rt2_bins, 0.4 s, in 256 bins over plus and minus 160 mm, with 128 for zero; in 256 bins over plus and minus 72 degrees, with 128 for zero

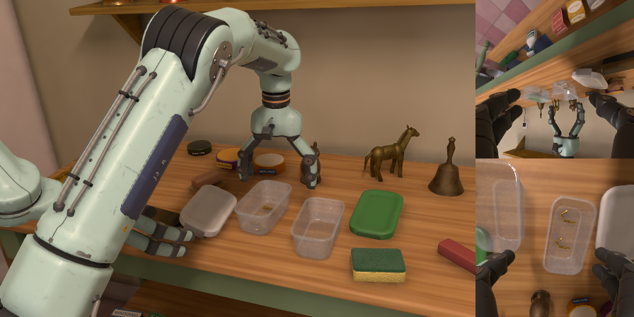R 678 -406 106, 4 3 -100, 15 99 4, 132, tips 0 -78 177, 15 76 178, -15 76 178. L 421 -232 127, 62 -53 -58, 65 76 0, 113, tips 0 69 177, 15 -67 178, -15 -67 178. Camera -234 -581 597, 87 25 -43, 24 -97 -8

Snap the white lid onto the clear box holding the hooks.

0 123 205 129 130 130 131 34 128 128 128 128 128 128 128 128 128 128 128 128 128 128 128 64 128 128 128 128 128 128 128 128 128
